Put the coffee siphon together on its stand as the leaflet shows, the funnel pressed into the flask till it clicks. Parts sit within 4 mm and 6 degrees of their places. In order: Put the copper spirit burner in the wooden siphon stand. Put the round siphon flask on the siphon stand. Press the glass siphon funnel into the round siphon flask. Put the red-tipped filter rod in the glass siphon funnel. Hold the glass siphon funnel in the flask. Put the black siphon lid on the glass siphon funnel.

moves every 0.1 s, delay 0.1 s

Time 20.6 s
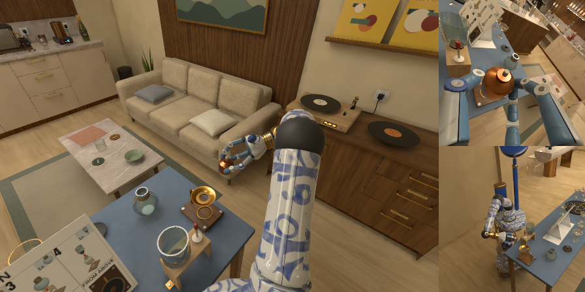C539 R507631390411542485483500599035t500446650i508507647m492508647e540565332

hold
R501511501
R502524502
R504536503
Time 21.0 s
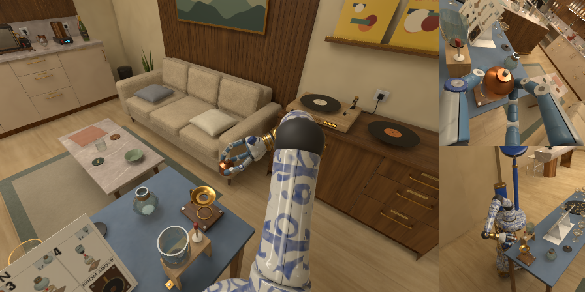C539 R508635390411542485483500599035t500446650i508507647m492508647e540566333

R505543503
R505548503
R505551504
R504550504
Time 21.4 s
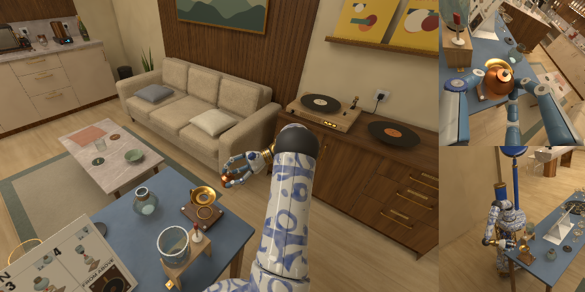C539 R509653391411542484483500598034t500446650i508507647m492508647e543576339

R502550503
R499547503
R497543502
R494536501
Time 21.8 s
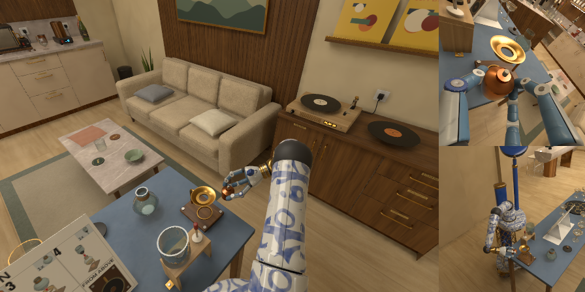C539 R509676392411542484482500598034t500446650i508507647m492508647e546593347

R491530500e495520508
R489523499
R490516499
R494507499500501500500
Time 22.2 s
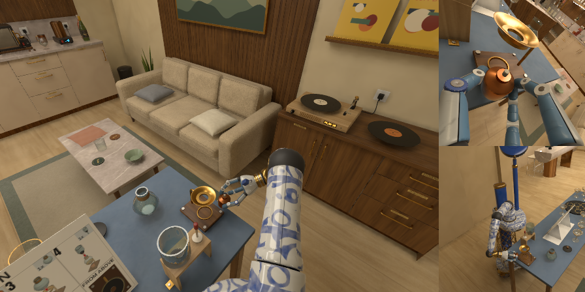C539 R506686392411542484482500598034t500446650i508507647m492508647e545599349

R498502499
hold
hold
hold
R490502495500500498500
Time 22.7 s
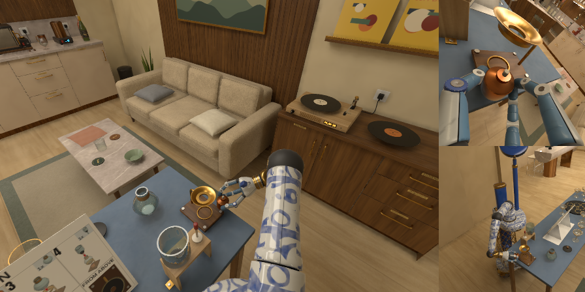C539 R505687392411542485483500599034t500446650i508507647m492508647e544600350

R480506491500500497500
R473506489500500497500
R471505490
R472503492500500498500
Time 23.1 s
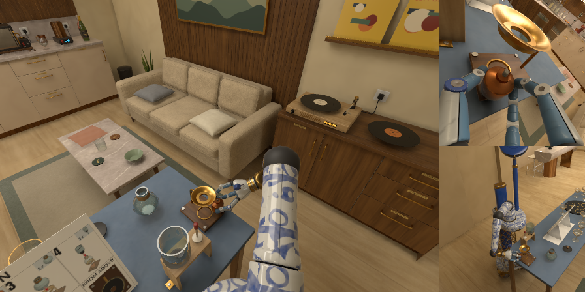C539 R496690388412545485483500599034t500446650i508507647m492508647e539596350

R475501495
R480501496
R486503497499500500500
R493505499
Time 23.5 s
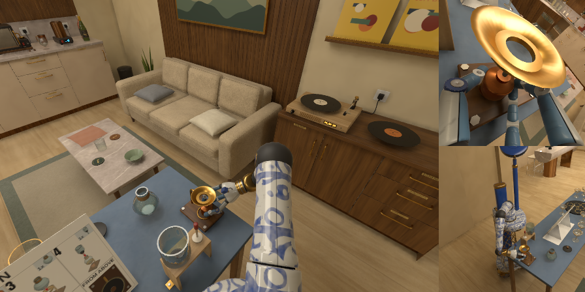C539 R487691386413546485483500599034t500446650i508507647m492508647e536595350

R498506500
R500504500
hold
hold
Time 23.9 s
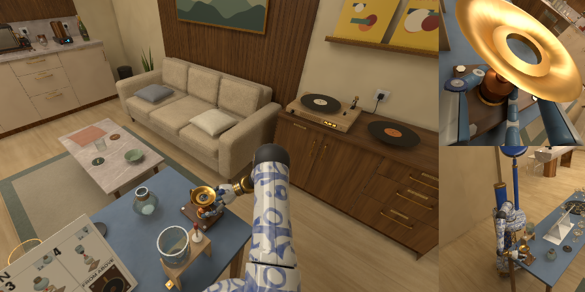C539 R485693386413546485483501599034t500445650i508506647m492508647e535596350

Rt500491499i503501500m497501500
hold
Rt500491499i503502500
Rt500491498i502502500m499501500
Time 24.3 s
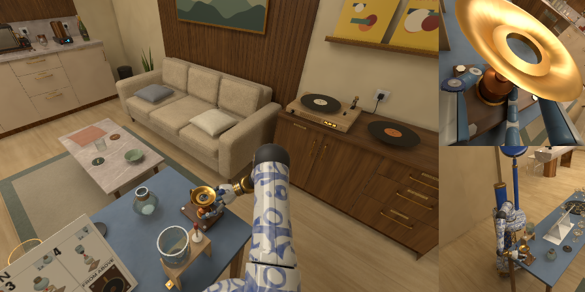C539 R486693386413546485483501599042t500438649i510507647m490508647e535596350

Rt500491498i503501500m499500500
Rt500491498i503501500m499499500
Rt500493499i503501500
Rt500497499i503501500
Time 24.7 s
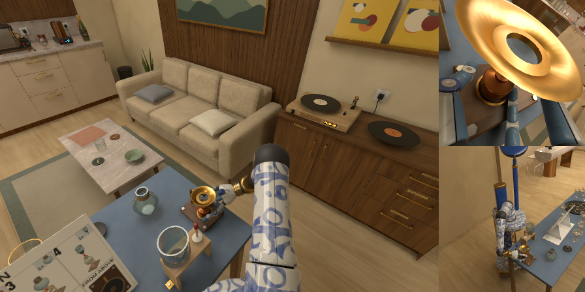C539 R486693386413546485483501599053t500426647i514509647m489508647e535596350

hold
hold
R505499502
R511498504i501500500
R518496505
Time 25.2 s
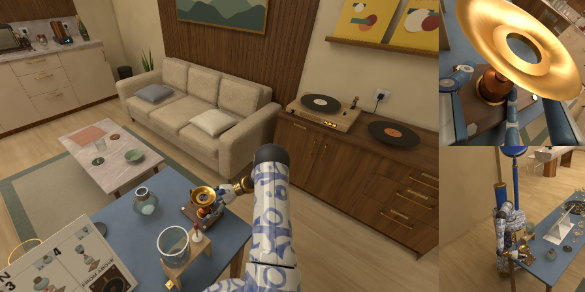C539 R487693387413546485483501599055t500426647i516509647m489508647e536597350

R525494505t500501500e507502500
R531488506
R534482506
R531478505
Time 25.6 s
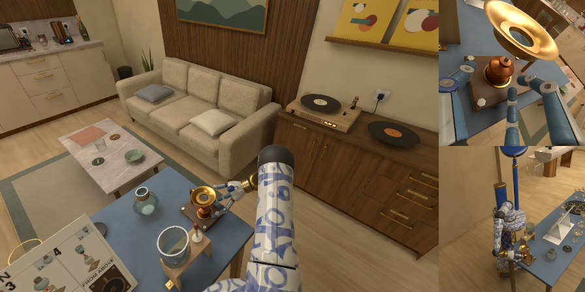C539 R496690389413546485483501599054t500426647i516509647m489508647e539597350

R523478503
R512486502
hold
R501500500
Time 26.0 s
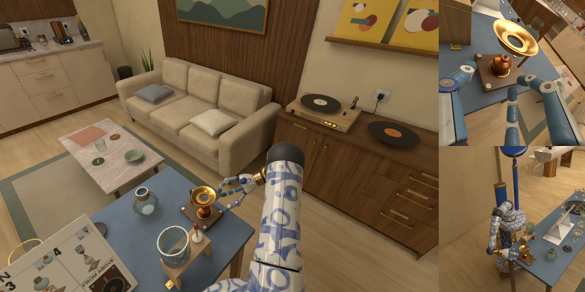C539 R506682391413546485484501599054t500427647i516509647m489508647e543593348

hold
R500498500t500521501i515509500m485507500
R499488501501500496500t500526500i525514500m470516499
R498476502502500492500t500518499i524514499m471516499
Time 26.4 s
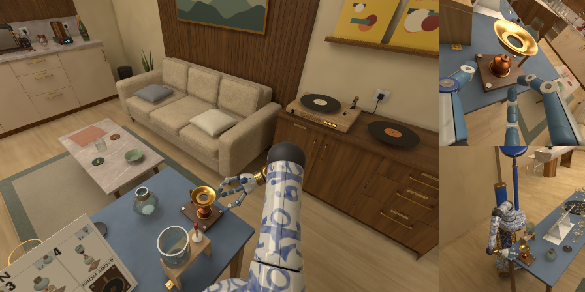C539 R506681391413547485484501599057t500438648i523513647m482511647e542591347

R491464502502499488500t500506499
R483458502502499485500i507504499
R472459501502499483500
R461463500502500483500
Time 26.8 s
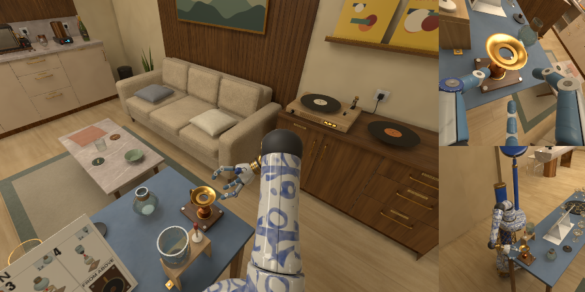C539 R502667392423562487484500599082t500450647i543524646m458524646e531572339

R454470499503500483500
R452477498503499483500
R449482497502499484500
R447486497502500484500e458488480
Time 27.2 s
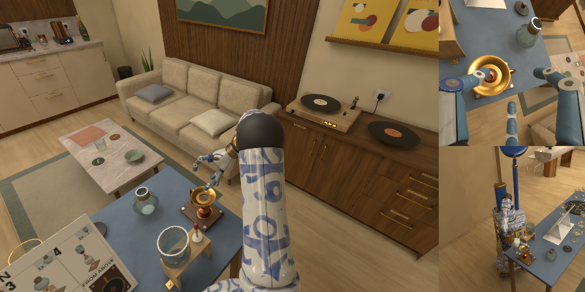C539 R483655392441580490483500599083t500450647i543525646m457525646e515561328

R447491496502500484500
R447494495503500484500
R446497495503500484500
R446500494503500485500
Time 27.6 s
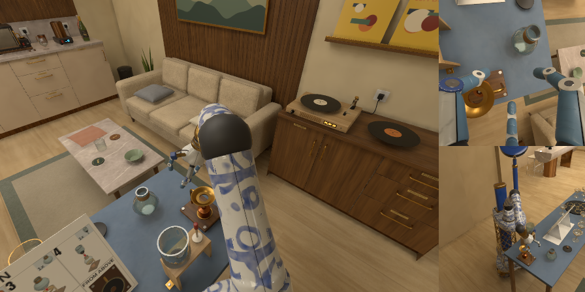C539 R461652390461592493483500599083t500450647i543525646m457525646e498560322

R447504494502500485500
R448507493502500485500
R451511493503500486500
R457514493503500488500
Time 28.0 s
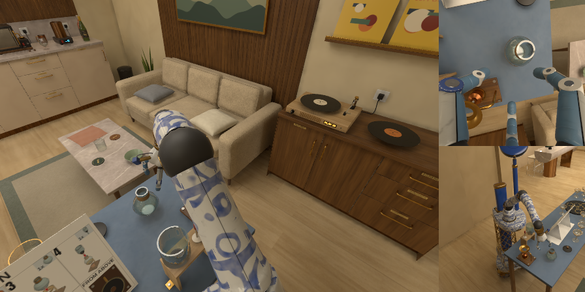C539 R440654387482598496483501599083t500450647i543525646m457525646e481568319

R464516493502500490500
R472516494502500492500
R481516496501500494500
R488515497501500495500
